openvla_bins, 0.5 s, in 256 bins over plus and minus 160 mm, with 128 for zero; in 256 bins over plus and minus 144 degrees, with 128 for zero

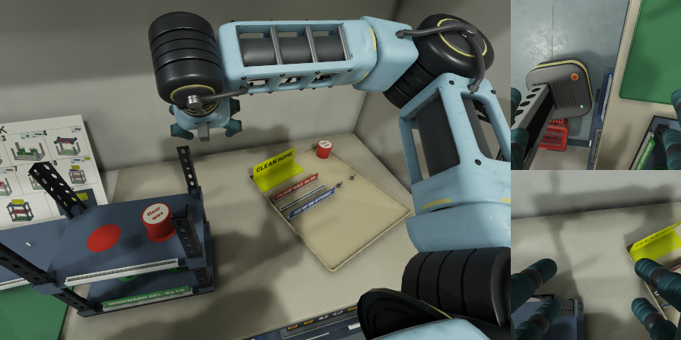R -91 -88 459, -10 9 99, 99 -9 11, 60, tips 19 -38 131, 19 38 131, -19 38 131, -19 -38 131. L -490 314 223, 8 69 72, -38 -64 66, 112, tips 19 67 131, 19 -66 131, -19 -66 131, -19 66 131. Base. Head -32 44. Camera 1486, 0 -72 -70

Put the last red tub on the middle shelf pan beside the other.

206 83 185 131 129 130 136 128 128 128 128 128 128 128 128 128 128 128 128 128 128 128 128 128 128 255 128 128 128 128 128 128 128 128 128 128 128 128 128 128 128 128 128
